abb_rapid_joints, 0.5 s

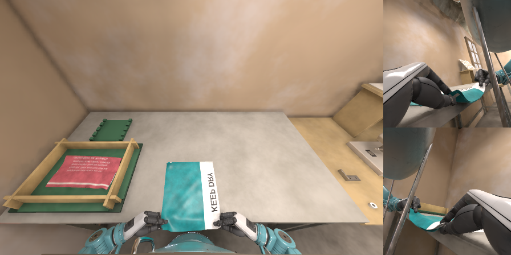R joints -23 18 -7 86 125 -69 -100, 208 -99 -5, 5 88 -47, 58 36 73, 0, tips 8 40 125, 17 51 125, 7 44 64. L joints -23 22 -10 86 131 -66 -104, 210 109 -3, 6 -88 -47, -57 36 -74, 0, tips 14 -40 125, 16 -55 126, 7 -44 63. Torso joints 351. Base. Head 0 46. Camera 133 0 611, 70 0 -72, 0 -100 0
T_ROB_R: MoveAbsJ [-23.5,17.5,-6.8,85.5,125.2,-68.8,-100.4], vmax, fine, tool0;
T_ROB_R: g_MoveTo 0.0;
T_ROB_R: Set_thumb [8.4,40.4,125.4];
T_ROB_R: Set_index [17.2,50.7,125.5];
T_ROB_R: Set_middle [6.5,44.4,64.2];
T_ROB_L: MoveAbsJ [-23.1,22.2,-10.5,85.6,131.4,-66.3,-103.6], vmax, fine, tool0;
T_ROB_L: g_MoveTo 0.0;
T_ROB_L: Set_thumb [14.2,-39.7,125.4];
T_ROB_L: Set_index [16.0,-54.7,126.5];
T_ROB_L: Set_middle [6.5,-44.3,63.2];
Set_torso [351.2];
Set_base [0.0,0.0,0.0];
Set_head [0.1,45.9];

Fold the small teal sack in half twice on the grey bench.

T_ROB_R: MoveAbsJ [-21.6,32.4,-14.9,108.8,110.8,-42.8,-60.7], vmax, fine, tool0;
T_ROB_R: g_MoveTo 0.3;
T_ROB_R: Set_thumb [15.6,57.8,120.6];
T_ROB_R: Set_index [19.0,38.5,120.4];
T_ROB_R: Set_middle [6.5,44.5,63.6];
T_ROB_L: MoveAbsJ [-20.9,38.2,-18.5,108.9,118.7,-38.4,-65.2], vmax, fine, tool0;
T_ROB_L: Set_thumb [16.4,-57.6,118.7];
T_ROB_L: Set_index [18.9,-36.7,119.8];
T_ROB_L: Set_middle [6.5,-44.4,63.1];
Set_base [0.1,-0.2,0.0];
Set_head [0.3,45.8];
